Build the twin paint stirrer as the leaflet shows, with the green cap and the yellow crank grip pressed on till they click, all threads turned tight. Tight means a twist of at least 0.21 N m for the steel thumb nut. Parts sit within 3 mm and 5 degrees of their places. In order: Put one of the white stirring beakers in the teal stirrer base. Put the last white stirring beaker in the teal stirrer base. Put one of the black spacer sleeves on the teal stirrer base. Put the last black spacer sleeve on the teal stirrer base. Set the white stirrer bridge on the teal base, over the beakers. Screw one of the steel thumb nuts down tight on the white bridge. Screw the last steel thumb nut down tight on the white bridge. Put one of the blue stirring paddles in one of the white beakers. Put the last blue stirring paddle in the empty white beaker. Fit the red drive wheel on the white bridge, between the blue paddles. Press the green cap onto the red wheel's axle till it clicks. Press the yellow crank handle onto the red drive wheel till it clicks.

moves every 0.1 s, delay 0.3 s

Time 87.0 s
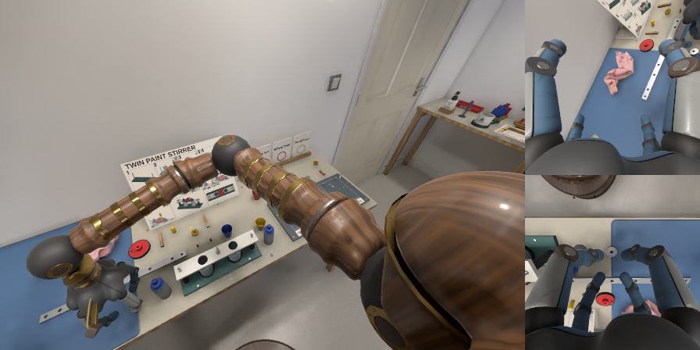C543 R398670294500600500404500528050t500465679i534500679m500535679r466500679e481584355 L320617278515554583599488490195t500610679i610500679m500390679r390500679e369633152

R502520500
R501513500
R501506499e498501498
hold
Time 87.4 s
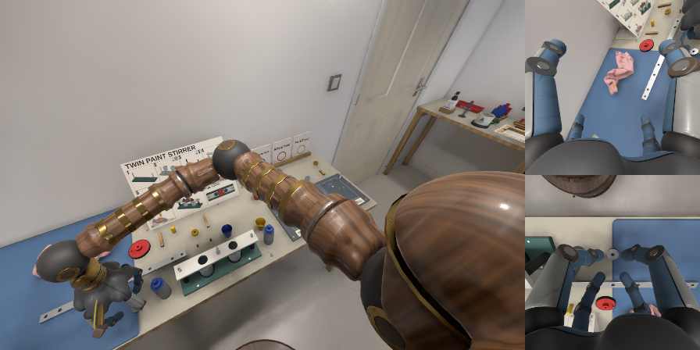C543 R398677295500600500404500528050t500465679i534500679m500535679r466500679e481587355 L320617278515554583599488490195t500610679i610500679m500390679r390500679e369633152

hold
hold
hold
hold
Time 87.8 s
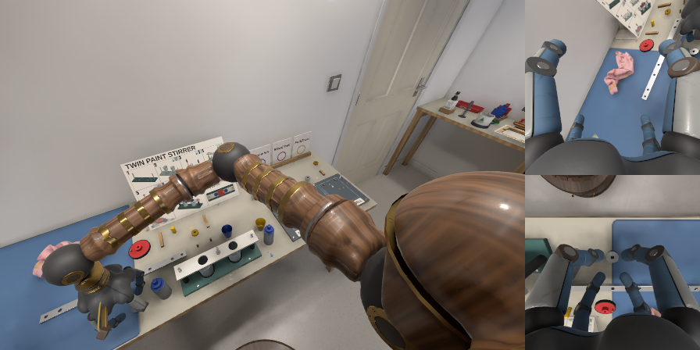C543 R398680295500600500404500528050t500465679i534500679m500535679r466500679e481588354 L320617278515554583599488490195t500610679i610500679m500390679r390500679e369633152

hold
R501508500t500505500i495500500m500495500r505500500
R501517501
R501519500t500505500i495500500r505500500
R501516500t500505500i495500500m500495500r505500500
R502513500t500505500i495500500m500495500r505500500
R502509500t500505500i495500500m500495500r505500500
